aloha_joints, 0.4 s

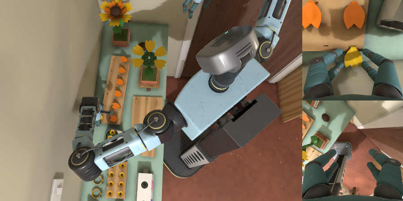R joints 126 64 -106 118 -69 97 -36, 397 -245 353, 1 0 -100, -1 -100 0, 74, tips 19 -45 131, 19 45 131, -19 45 131, -19 -45 131. L joints 72 82 -106 113 68 -60 -8, 369 387 38, 5 6 -100, -70 72 1, 44, tips 19 30 131, 19 -30 131, -19 -30 131, -19 30 131. Torso joints 758. Base. Camera -39 364 1284, 23 -19 -95, -63 -78 0
[1.260, 1.430, -1.858, 1.966, 1.184, -1.039, -0.131, 0.40, 0.019, 0.030, 0.131, 0.019, -0.030, 0.131, -0.019, -0.030, 0.131, -0.019, 0.030, 0.131, 2.205, 1.117, -1.857, 2.063, -1.208, 1.689, -0.628, 0.67, 0.019, -0.045, 0.131, 0.019, 0.045, 0.131, -0.019, 0.045, 0.131, -0.019, -0.045, 0.131, 0.758, 0.000, 0.000, 0.000]

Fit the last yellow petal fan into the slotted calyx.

[1.258, 1.433, -1.859, 1.964, 1.184, -1.035, -0.136, 0.31, 0.019, 0.025, 0.131, 0.019, -0.026, 0.131, -0.019, -0.024, 0.130, -0.019, 0.026, 0.131, 2.205, 1.117, -1.857, 2.063, -1.208, 1.690, -0.628, 0.67, 0.019, -0.046, 0.131, 0.019, 0.046, 0.131, -0.019, 0.046, 0.131, -0.019, -0.046, 0.131, 0.758, 0.000, 0.000, 0.000]
